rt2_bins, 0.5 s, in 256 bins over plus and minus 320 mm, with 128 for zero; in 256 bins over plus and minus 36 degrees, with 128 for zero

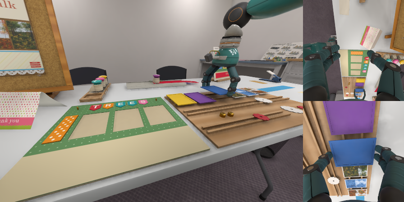R 509 -385 806, 1 1 -100, 100 1 1, 101, tips 0 -60 145, 12 58 147, -12 59 147. L 399 294 1045, 1 0 -100, 100 0 0, 67, tips 0 43 146, 12 -41 146, -12 -41 146. Base. Head -14 24. Camera 183 -23 928, 89 -23 -41, -25 -97 0

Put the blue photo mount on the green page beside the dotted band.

0 121 175 142 128 128 128 80 128 128 128 128 128 128 128 128 128 128 128 128 128 128 128 118 128 128 128 128 128 128 128 128 128 128 128 128 128 128
